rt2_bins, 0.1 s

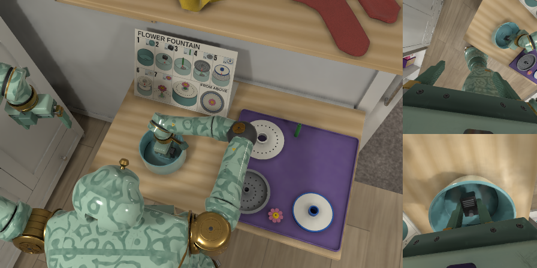R 436 -64 945, 0 0 -100, -95 31 0, 31. L 326 217 1367, 0 -1 -100, 2 -100 1, 110. Base. Camera -164 -280 2279, 45 6 -89, 3 -100 -6

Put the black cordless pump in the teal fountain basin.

0 129 131 127 128 128 128 254 128 128 128 128 128 128 0 128 128 128
